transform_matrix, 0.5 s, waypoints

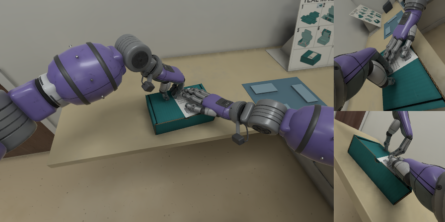R 518 -146 779, 26 20 -94, 74 59 33, 30, tips 55 104 74, 27 144 96, 4 154 100, -17 145 97. L 567 -39 840, 8 3 -100, -39 92 -1, 14, tips 15 -32 124, 21 -61 125, 4 -61 125, -12 -61 122. Base. Head -3 52. Camera 178 -4 1246, 62 -3 -78, -5 -100 0
right matrix: -0.621 0.740 0.257 0.518 0.784 0.587 0.203 -0.146 -0.001 0.328 -0.945 0.779; gripper: 0.030; thumb: 0.055 0.104 0.074; index: 0.027 0.144 0.096; middle: 0.004 0.154 0.100; ring: -0.017 0.145 0.097
left matrix: -0.916 -0.393 0.083 0.567 -0.392 0.920 0.028 -0.039 -0.087 -0.007 -0.996 0.840; gripper: 0.014; thumb: 0.015 -0.032 0.124; index: 0.021 -0.061 0.125; middle: 0.004 -0.061 0.125; ring: -0.012 -0.061 0.122
base: 0.000 0.000 0.000
head: -0.051 0.899

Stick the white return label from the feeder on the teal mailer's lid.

right matrix: -0.620 0.742 0.256 0.511 0.785 0.586 0.201 -0.147 -0.001 0.326 -0.946 0.775; gripper: 0.029; thumb: 0.055 0.104 0.075; middle: 0.005 0.153 0.103; ring: -0.018 0.144 0.098
left matrix: -0.916 -0.394 0.078 0.567 -0.392 0.919 0.037 -0.037 -0.086 0.003 -0.996 0.835; thumb: 0.015 -0.033 0.124
